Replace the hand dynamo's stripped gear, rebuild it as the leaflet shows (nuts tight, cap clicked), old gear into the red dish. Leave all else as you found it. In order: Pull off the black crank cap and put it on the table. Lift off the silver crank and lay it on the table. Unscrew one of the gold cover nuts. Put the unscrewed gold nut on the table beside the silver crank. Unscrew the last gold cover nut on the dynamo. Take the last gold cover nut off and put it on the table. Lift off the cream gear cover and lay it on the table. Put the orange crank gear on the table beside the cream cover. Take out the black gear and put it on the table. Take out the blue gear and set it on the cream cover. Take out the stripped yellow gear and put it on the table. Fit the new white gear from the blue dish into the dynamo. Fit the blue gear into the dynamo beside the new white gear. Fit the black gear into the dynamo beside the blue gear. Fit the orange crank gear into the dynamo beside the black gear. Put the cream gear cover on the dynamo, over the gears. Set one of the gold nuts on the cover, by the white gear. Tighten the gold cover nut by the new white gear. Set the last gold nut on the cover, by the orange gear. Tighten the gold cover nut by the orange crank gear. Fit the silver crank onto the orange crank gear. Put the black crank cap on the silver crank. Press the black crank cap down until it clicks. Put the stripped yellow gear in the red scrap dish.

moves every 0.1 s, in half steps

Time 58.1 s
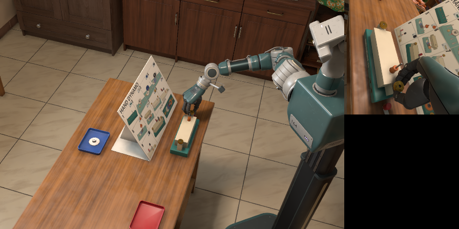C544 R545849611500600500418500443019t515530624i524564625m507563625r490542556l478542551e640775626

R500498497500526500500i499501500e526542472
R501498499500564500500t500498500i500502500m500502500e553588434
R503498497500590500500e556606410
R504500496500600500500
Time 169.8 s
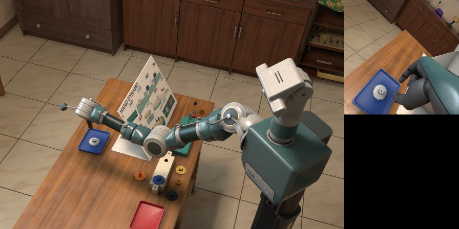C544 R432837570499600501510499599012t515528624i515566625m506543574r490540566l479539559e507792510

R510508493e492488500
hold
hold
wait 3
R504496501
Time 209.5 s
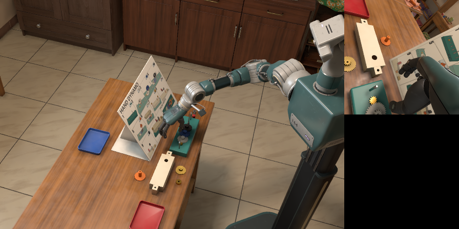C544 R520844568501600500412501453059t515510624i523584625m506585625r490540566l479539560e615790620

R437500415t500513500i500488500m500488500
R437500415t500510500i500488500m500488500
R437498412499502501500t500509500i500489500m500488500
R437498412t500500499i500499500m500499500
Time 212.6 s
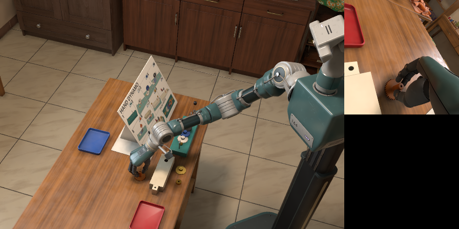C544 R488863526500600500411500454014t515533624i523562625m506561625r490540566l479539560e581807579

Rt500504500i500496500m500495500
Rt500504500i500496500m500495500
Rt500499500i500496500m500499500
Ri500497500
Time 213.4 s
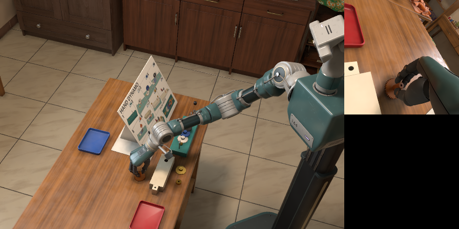C544 R488863526500600500411500454007t516536624i524559625m506557626r490540563l478539557e581807579

Ri499497499m500496498r500500497l501501498
R503494500r500500497l501501498
R503472500t500506498l501501498
R504448504r500501498l500500498
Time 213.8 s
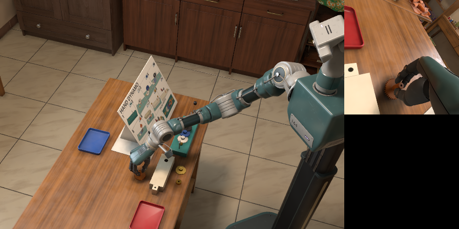C544 R488860526500600500411500454007t516536624i524558625m507557625r490540561l479540555e581807580

R518428522r500501498l500501498
R534420543
R546420559t500507498r500501499
R554426566t500508498r500501499l500500499e535476574
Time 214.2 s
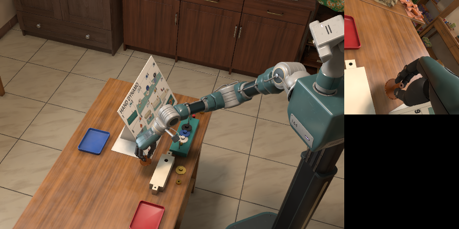C544 R495844536499600500411500454007t516536624i524558625m507557625r490541559l479541553e584804591

R558444573t500509498i499497499r500501498
R563462580l500500499
R564476587r499501498l500501499
R566482588m499495498
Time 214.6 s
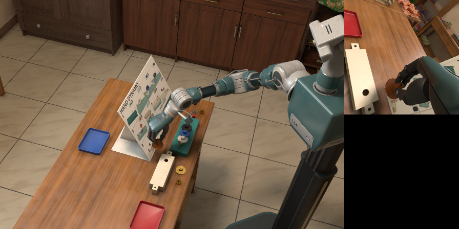C544 R508837553499600500411500454006t516537625i523559625m507557625r490542557l478542552e596797608

R566486585
R566486585e577460558
R566484585e582466546
R567486587e586470536
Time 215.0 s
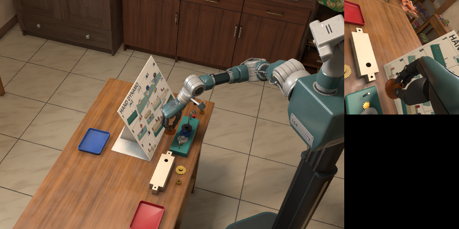C544 R521834572499600500411499454006t516537625i523559625m506557625r490542556l478542551e613789621

R566486588e589472528
R566486588e588478516
R564488587500500497500
R563490582
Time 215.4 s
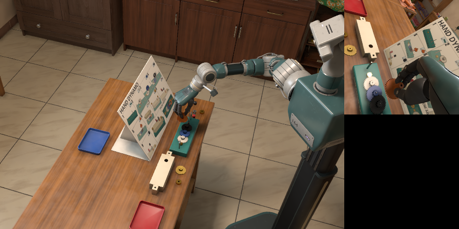C544 R533831588500600500411500454006t516537625i523559625m506557625r490542556l478542551e632784625

R552496570
R540504554
R521506530
R506502508
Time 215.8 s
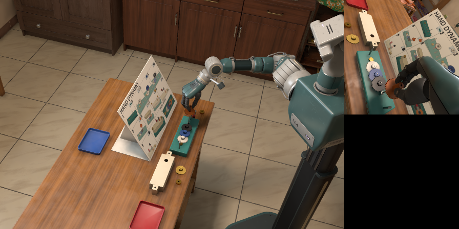C544 R542831600500600500411500454006t516537625i523559625m506557625r490542556l478542551e643782624

hold
hold
hold
Rt499508497i500496498m500496498r500501499l500500499
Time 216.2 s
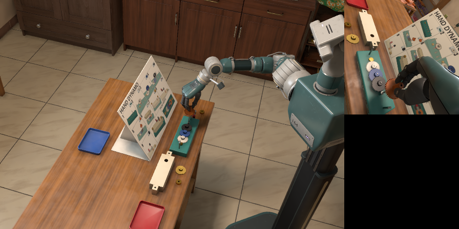C544 R542831600500600500411500454006t516537625i523559625m506557625r490542556l478542551e642782624

R500500497
hold
hold
R500500497501500501500
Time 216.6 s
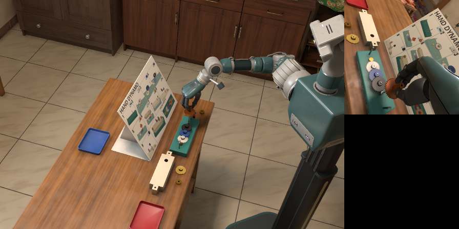C544 R542831600500600500411500454006t515537624i524558624m506557625r490543555l478542551e642782624

R503504497503500503500
R504508496506500503500
R503510497
R501510499
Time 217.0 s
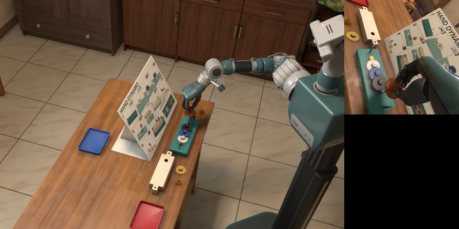C544 R542833600499600503411500454006t515537624i524558624m506557625r490543555l478542551e643783623

R501512499501500501500
R501512499
R500510497
R500510497
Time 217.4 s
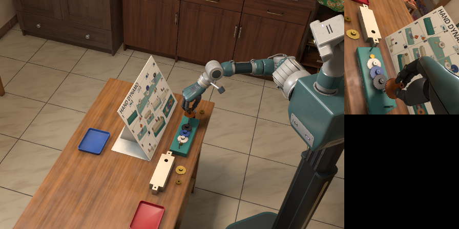C544 R542836600499600503411500454006t515537624i524558624m506557625r490543555l478542551e644783623

R500510497
R501510499
R501510499
R501512499
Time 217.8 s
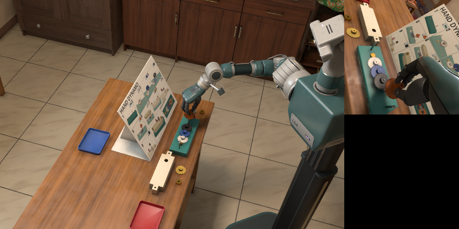C544 R542838600499600503411500454006t515537624i524558624m506557625r490543555l478542551e644784622

R500512497
R500510497
R501510499
R501510499
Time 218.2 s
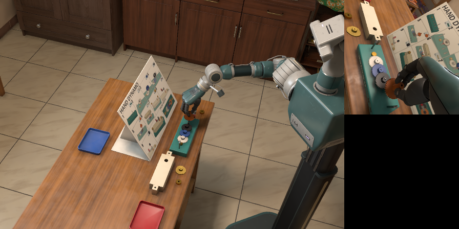C544 R542840600499600503411500454006t515537624i524558624m506557625r490543555l478542551e644785622

R500510497t501508498i499497500m500495498
R500510497
R501512499
R501512499
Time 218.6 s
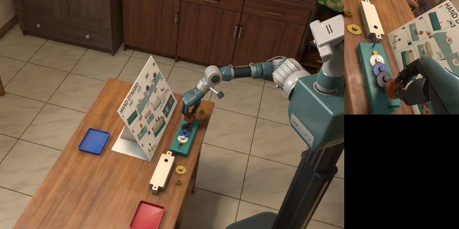C544 R542843600499600503411500454006t515537624i524558625m506557625r490543555l478542551e644786621

R500510497
R500510497
R500510497
R500510497
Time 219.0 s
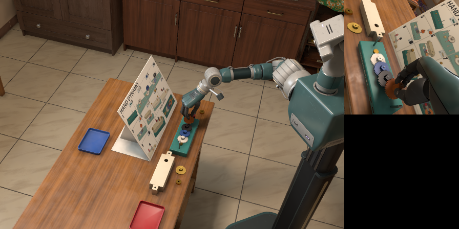C544 R542845600499600503411500454006t515536624i523558625m506557625r490543555l478542551e643786621

R500510497
R501510499
R501510499
R501512499
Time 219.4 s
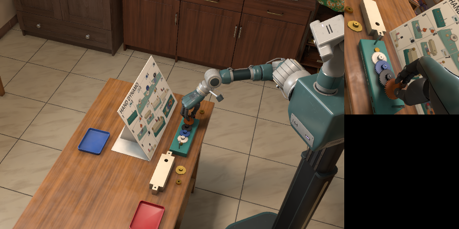C544 R542847600499600503411500454006t515536624i523558625m506557625r490543555l478542551e643787620

R500512497
R500510497
R500506497
hold
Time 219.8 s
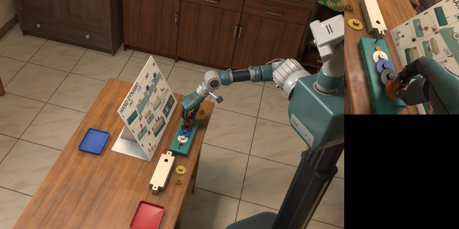C544 R542849600499600503411500454006t515536624i523558625m506557625r490543555l478542551e643788620

R501502499
hold
Rm500496499
Rt500504499i500498499m500498499
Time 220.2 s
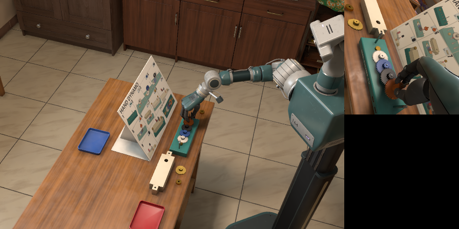C544 R542849600498600503411500454006t515536624i523558625m506557625r490543555l478542551e643788620

R500500497500502500500t500499500i500501500m500500499
Rm500501500
R500500497500498500500t500498500i500502500m500502500
Rt500498500i500503500m500503500
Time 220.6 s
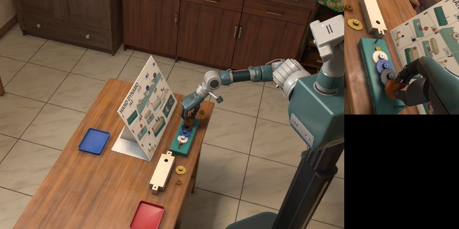C544 R542849600498600503411500454010t515534625i524560625m506558625r490543555l478542551e643788620

R501498499t500497500i500504500m500504500
R501482499500502500500t500492500i500509500m500509500r500499502l500499501
R501458496t500487500i500513500m500513500r500498506l501498505
R489456471503508500500t500483500i500516500m500517500r500498505l501498504
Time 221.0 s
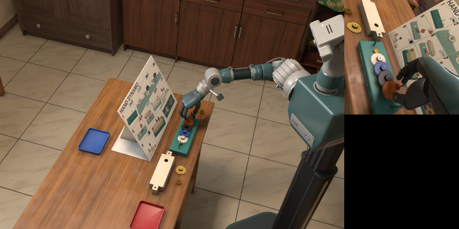C544 R542844600498600503411500455031t515524625i524571625m506570625r490541559l478540553e644787621

R475476433504518498500t500482500i500517500m500518500r500499507l501498506
R461496404506526500500t500482500i500518500m500518500r500499505
R455508396504530501500t500487500i500512500m500513500r500499504l501500504
R456512394506532503500r500500502l501500502
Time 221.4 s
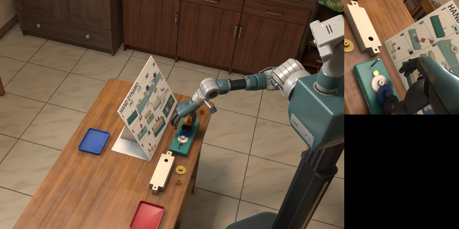C544 R534844581500600507404502473071t515504625i524590625m506590625r490540565l479539559e635796615

R456514394506532503500r500500501
R456514394506532503500
R458514396504532501500
R458514396504532501500
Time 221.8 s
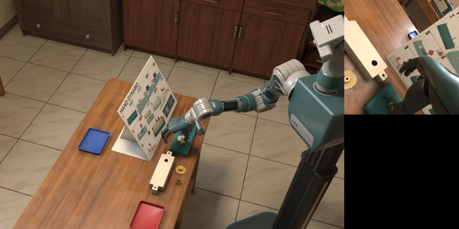C544 R526847561501599510400502493074t515503625i524591625m506591625r490540566l479539559e622812596

R456514397507532501500
R456514397507532501500
R459512397506532503500
R464510407506528503500
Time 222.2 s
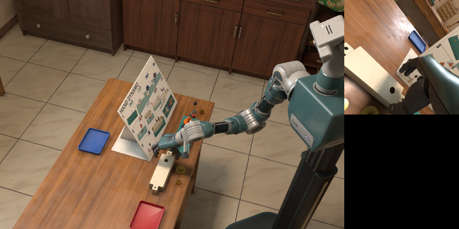C544 R515850537504599514402501519074t515503625i524591625m506591625r490540566l479539559e608821572

R472508425504522501500
R483506454501514501500e469496460
R495502482
hold
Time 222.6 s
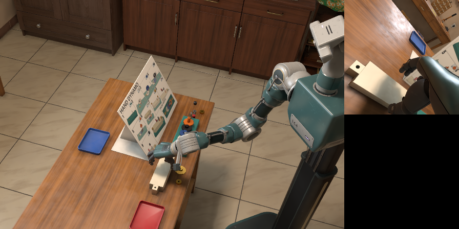C544 R512851529504599515404500527074t515503625i524591625m506591625r490540566l479539559e601821561

hold
hold
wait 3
R504500501
hold
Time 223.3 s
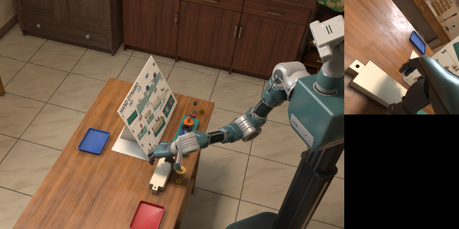C544 R512851529504599515404500527074t515503625i524591625m506591625r490540566l479539559e601821561

R503498500
hold
R501502499
R503522500
R504542501
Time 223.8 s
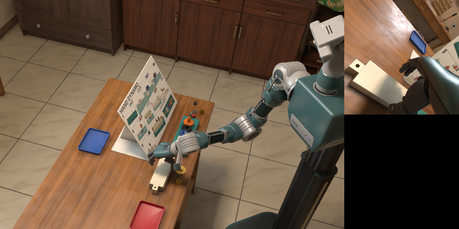C544 R512853529504599515404500527074t515503625i524591625m506591625r490540566l479539559e602821561

R506552500
R504550498
R503540500
R503528500
